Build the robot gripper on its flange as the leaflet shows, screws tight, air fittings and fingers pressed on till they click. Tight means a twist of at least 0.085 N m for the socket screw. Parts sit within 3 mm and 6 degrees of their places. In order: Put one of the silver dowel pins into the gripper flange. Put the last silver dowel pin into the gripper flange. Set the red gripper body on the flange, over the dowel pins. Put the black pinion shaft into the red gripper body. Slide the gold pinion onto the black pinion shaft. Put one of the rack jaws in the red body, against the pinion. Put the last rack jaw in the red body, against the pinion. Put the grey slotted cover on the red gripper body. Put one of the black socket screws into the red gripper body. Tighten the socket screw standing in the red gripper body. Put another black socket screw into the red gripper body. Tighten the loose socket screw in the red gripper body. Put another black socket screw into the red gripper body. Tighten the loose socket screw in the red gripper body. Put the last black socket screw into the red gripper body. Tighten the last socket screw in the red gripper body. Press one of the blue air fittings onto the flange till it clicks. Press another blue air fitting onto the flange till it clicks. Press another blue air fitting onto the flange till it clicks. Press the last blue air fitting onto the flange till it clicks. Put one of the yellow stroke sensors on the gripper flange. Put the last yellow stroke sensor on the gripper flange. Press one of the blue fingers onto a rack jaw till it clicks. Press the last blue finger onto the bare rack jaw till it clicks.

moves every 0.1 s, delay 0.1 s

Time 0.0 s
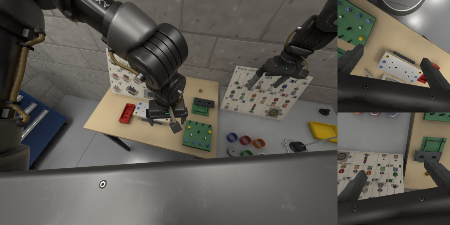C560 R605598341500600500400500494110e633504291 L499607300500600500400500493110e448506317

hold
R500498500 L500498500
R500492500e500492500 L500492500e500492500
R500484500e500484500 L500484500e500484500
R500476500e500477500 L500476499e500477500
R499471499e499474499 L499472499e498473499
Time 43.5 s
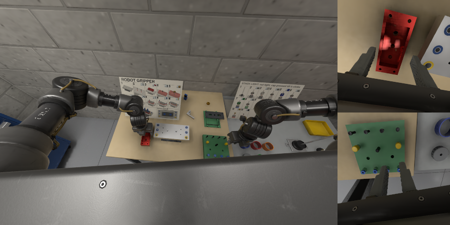C560 R590665297500600500600500507022e643564294 L462685318500600500600500496068e411584319

hold
L500501500
L499508501500500499500
L498517501
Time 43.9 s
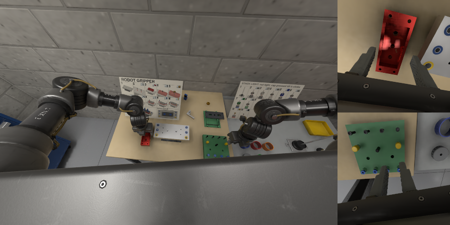C560 R590665297500600500600500507022e643564295 L462686318500600500600500496068e410584320

L497523500
L499523500
L500520500500500500500
L501515500
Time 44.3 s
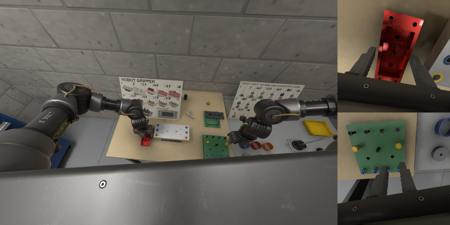C560 R590665297500600500600500507022e643564294 L462694318500600500600500496068e411589317

L500509500
hold
hold
hold
L500499500500500500460
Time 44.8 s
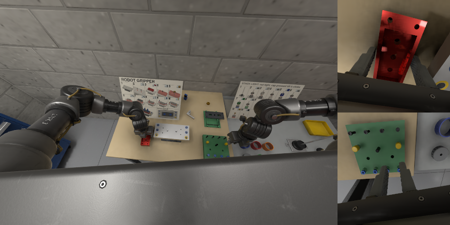C560 R590665297500600500600500507022e643564295 L462697318500600500600500496068e412592316

L500499500500500500460
L500500500500500500460
L500500500500500500460
L500500500500500500490
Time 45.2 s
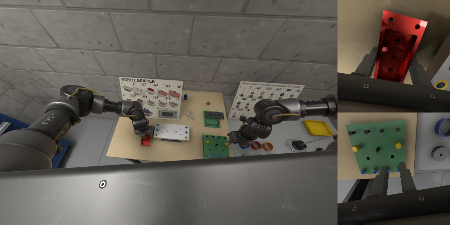C560 R590665297500600500600500507022e643564295 L462697318500600500600500496058e412592316

L500500500500500500490
L500496500500500500490
L500487500
L502470500500498500500
L505452499500495500500
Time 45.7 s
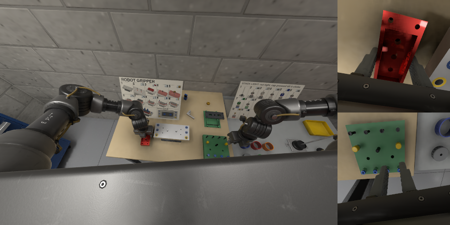C560 R590665297500600500600500507022e643564294 L462692318500600500600500497058e411589317

L514443496500486500500e504469514
L527446493500473500500e518474515
L538459490499463500500e535477516
L543476489499458500500e545485513
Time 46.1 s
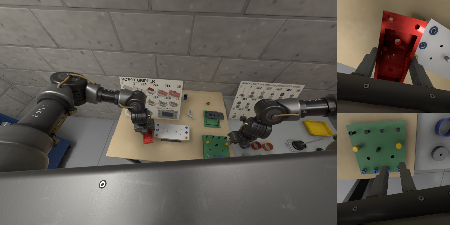C560 R590664297500600500600500507022e644564295 L471673316501600500596499528058e416578323

L544489489500457501500e551487511
L544497488500457500500e550498505
L543500488500457500500e546503501
L543502487500456500500e546503499
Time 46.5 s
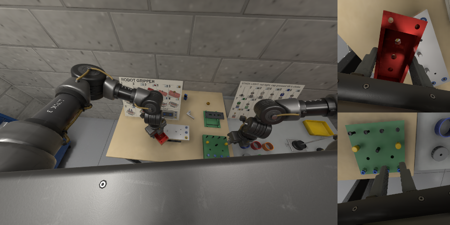C560 R590665297500600500600500507022e643564294 L488671311500600500564500577058e434577325

L541502489500459500500e543503497
L536501491500464500500e536505495
L528500493500472499500e528500496
L519500494500480499500e521496498
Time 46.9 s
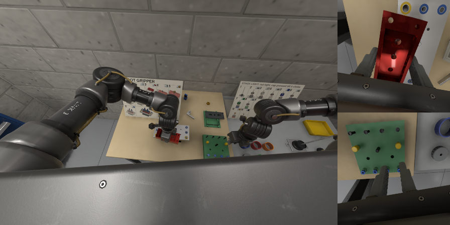C560 R590665297500600500600500507022e643564294 L502672308500600500519500598058e449578324

L510500497500489500500e513496499
Le505500499
L500498500500499500500
hold
